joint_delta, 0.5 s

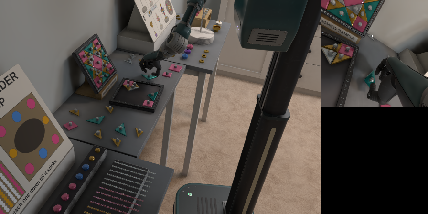R joints 46 68 -105 113 -2 -62 120, 383 -310 819, 4 -2 -100, 88 -48 5, 14, tips 17 26 107, 17 67 108, 6 43 74, -10 40 66, -21 39 60. Torso joints 828. Base. Camera 333 1042 1640, -1 -80 -60, -100 -5 8

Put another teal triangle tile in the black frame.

R485482501470489511512490t500506500i501491500m500500500r500501499l500500500 B500500500
